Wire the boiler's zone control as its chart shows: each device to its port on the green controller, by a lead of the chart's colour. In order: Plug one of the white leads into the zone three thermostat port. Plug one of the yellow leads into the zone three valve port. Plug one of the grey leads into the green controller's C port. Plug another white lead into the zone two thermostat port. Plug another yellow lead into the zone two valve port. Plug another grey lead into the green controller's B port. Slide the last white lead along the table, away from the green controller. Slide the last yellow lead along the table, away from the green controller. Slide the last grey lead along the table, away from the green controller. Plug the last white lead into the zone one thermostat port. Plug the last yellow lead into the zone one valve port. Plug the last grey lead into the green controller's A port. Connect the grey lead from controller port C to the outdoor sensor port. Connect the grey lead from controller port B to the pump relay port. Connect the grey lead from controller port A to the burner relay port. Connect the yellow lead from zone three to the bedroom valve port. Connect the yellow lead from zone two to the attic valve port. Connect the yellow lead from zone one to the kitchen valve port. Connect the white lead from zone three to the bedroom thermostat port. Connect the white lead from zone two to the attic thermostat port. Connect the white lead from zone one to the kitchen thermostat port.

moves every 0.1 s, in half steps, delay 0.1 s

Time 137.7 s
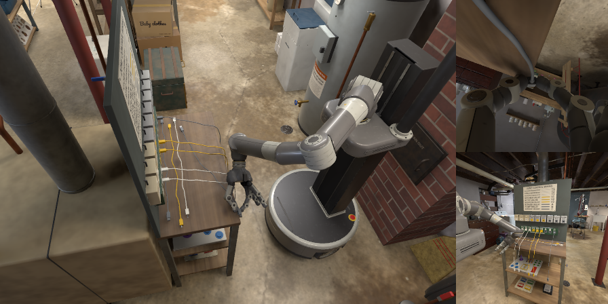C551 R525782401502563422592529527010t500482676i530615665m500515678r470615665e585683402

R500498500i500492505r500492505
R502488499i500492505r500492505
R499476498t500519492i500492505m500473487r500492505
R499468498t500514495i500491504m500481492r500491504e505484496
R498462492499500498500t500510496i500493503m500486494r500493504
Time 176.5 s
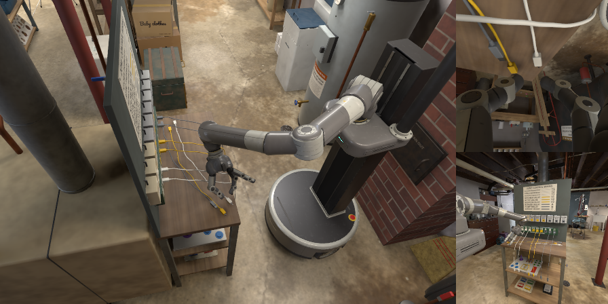C551 R510769413529583452585501553024t500475676i530623658m500523678r470625657e576679409

R508500500503474503500
R504500501502486501500
R502500501502494499500
hold
hold
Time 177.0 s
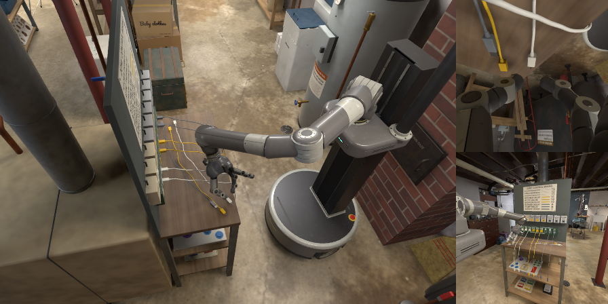C551 R512769413535585460574501567024t500475676i530623658m500523678r470625657e577682409

hold
R500514500501498502500
R498528501
R498538499500498500500
R498540501500498500500
R501532502
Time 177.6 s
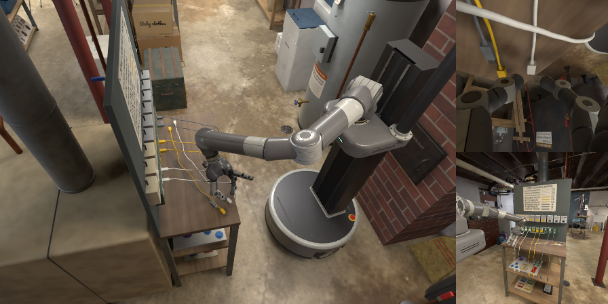C551 R512774413535585461573501568024t500475676i530623658m500523678r470625657e576686409

R500522500t500504500i500501499m500496500
Rm500495500
Rt500504500m500495500
R500502500t500504500m500495500
Rt500505500m500495500
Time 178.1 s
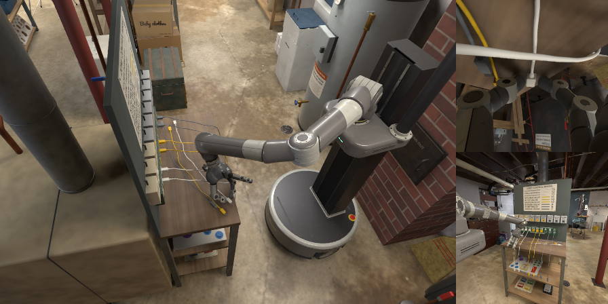C551 R512779413535585461573502569017t500478676i530623659m500519678r470625657e576689410

Rm500495500
R502502501500500500500t500505500m500499500
Rt500502499i500501499m500497498r500499501
R502502499i500499500r500497503
R502492499i500499501r500496503
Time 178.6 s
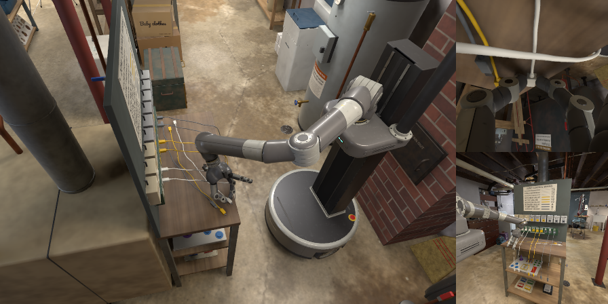C551 R512779413535585460573502569012t500481676i530622659m500516678r470625657e576689410

R502480499i500499500m500497499r500496503
R506474498499504502500i500501499r500497502
R511478495497512505500r500496503
R520488488494520510500i500496503r500496503
R527498484493528512500e554496454
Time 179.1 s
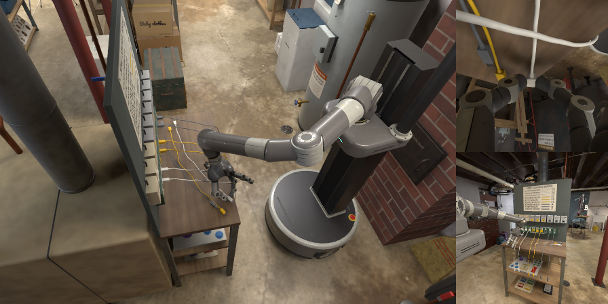C551 R513775412531585458576504565012t500480676i530620661m500515678r470619662e579685407

R531502483492532515500
R530502481492532515500
R530502481490532515500
R531506483491532513500
R525514487494524510500
